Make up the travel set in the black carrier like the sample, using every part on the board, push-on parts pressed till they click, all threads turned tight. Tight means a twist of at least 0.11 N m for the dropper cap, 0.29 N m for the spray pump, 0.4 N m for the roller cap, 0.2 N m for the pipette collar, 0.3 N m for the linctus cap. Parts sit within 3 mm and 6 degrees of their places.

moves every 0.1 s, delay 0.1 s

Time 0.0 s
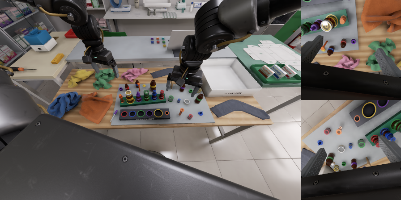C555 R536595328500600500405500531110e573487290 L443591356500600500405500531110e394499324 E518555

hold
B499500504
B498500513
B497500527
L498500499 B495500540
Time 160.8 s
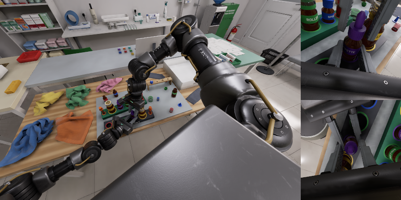C551 R473635334483597485412492546035e532535366 L474645336549531582586500448031e390613240 E464551

R501501501514458495500e463483487
R501501500512459494500
R501501500510462493500
R500500501507470494500
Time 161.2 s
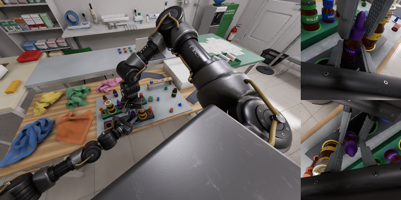C551 R473636334496600497401496489035e517529361 L474645336549531582586500448031e390613240 E464551

R500500500504480496500
R501500500502491498500
R501500500500497499479
hold
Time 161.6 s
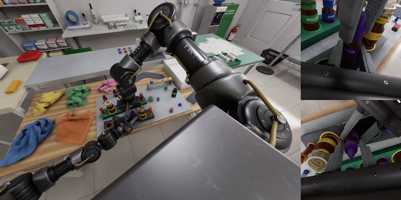C551 R473636334501600500405501470035e513527359 L474645336549531582586500448031e390613240 E464551

hold
R500500500 L500500500
hold
hold
R500500500500522500500e500500500
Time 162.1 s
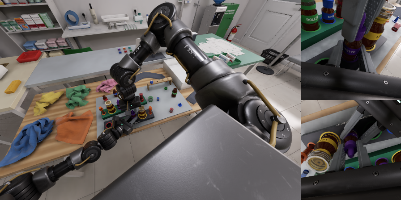C551 R473636334501600500405501470024e513527359 L474645336549531582586500448031e390613240 E464551

R500500500501545500500
R500500500501555500500
R500500500501555500500
R500500500501556500500
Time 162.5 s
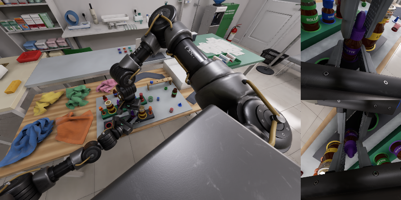C551 R473636334501600500407501538024e514530360 L474645336549530582586500448031e390613240 E464551

R500500500501556500500e503505503
R500500500500556500500
R500500500501556500500
R500500500501555500500e502505502
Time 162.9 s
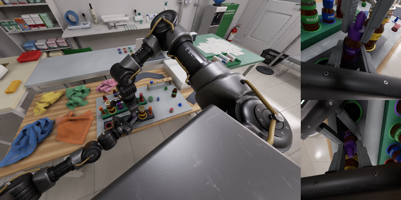C551 R473636334500600499453501588024e516532361 L474645336549531582586500448031e390613240 E464551

R500500500501556500500
R500500500500556500500
R500500500500556500500e501505501
R500500500501555499500
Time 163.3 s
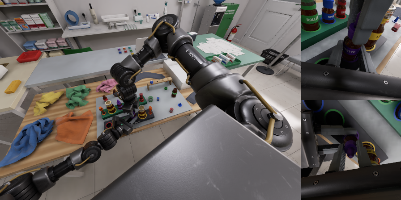C551 R473636334500600500539500592024e517535362 L474645336549531582586500448031e390613240 E464551

R500500500501556499500
R500500500501556499500
R500500500500556500500e500505500
R501500500500555500500
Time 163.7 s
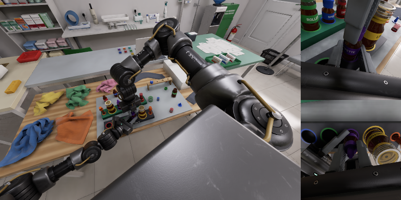C551 R473636334500600500593500536024e518538362 L474645336549530582586500448031e390613240 E464551

R500500500500555500500
R500500500500556499500
R500500500500557499500
R500500500500556499500e499504500
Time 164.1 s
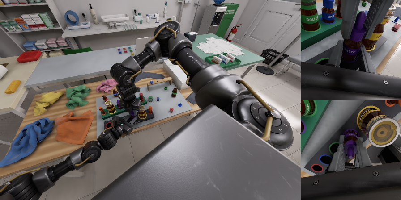C551 R473636334500600500595500469024e518540363 L474645336549531582586500448031e390613240 E464551

R500500500500555500500
R501500500500556500500
R501500500500556500500
R500500500500556499500e496495498
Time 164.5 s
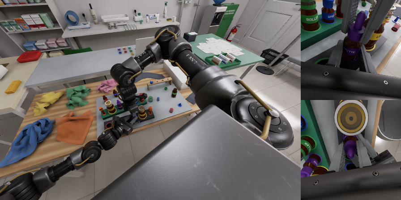C551 R473637334500600500536500407024e520543364 L474646336549531581586500448031e390613240 E464551

R500500500500556499500e496491498
R500500500500556500500
R500500500500553500510
R500500500500534500508
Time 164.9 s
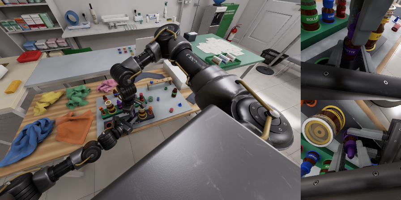C551 R473637334500600500468500405024e519542363 L474645336549531581586500448031e390613240 E464551

Re498499499
hold
R500500500500496500500
R500500500499477500500
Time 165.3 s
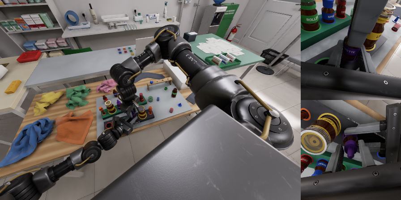C551 R473637334500600500451501413032e519542363 L474645336549531582586500448031e390613240 E464551

R501500500499456500500
R500500500500445500500e497493498
R500500500500443500500
R500500499500443500500
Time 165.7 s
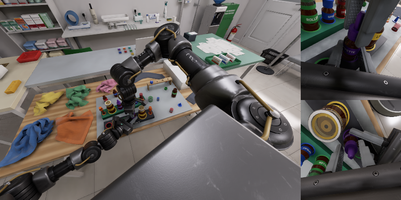C551 R473637334500600500518500402032e518540363 L474645336549531582586500448031e390613240 E464551

R500500500500442500500e497493498
R500500500500443500500
R500499500500443500500
R501500499500442500500e498492498
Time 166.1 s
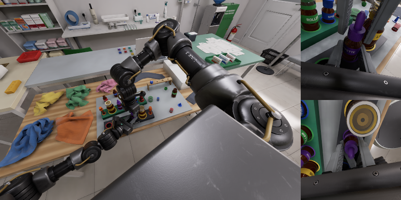C551 R473637334500600500578500438032e517538362 L474645336549531582586500448031e390613240 E464551

R500500500500442500500
R500500500500442500500
R500499500500443500500
R500500500500442500500e496493497
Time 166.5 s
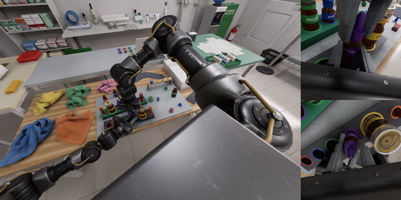C551 R473636334500600500597500525032e516535362 L474645336549531582586500448031e390613240 E464551

R500500500500442500500
R500500500500442500500
R500500500499443499500e496493497
R500500500499442499500
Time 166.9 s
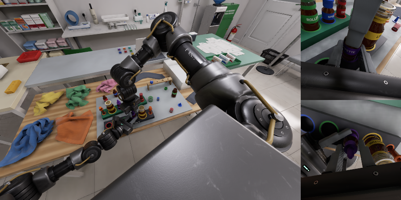C551 R473637334501600500548500588032e515532361 L474645336549531582586500448031e390613240 E464551

R500499500500442500500
R500499500500443501500e498492497
R500500500500442500500
R500500500500442500500
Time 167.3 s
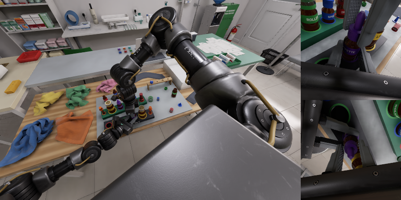C551 R473636334500600500479500598032e514530360 L474645336549531582586500448031e390613240 E464551

R500500500499446500500
R500500500499464500500
hold
hold
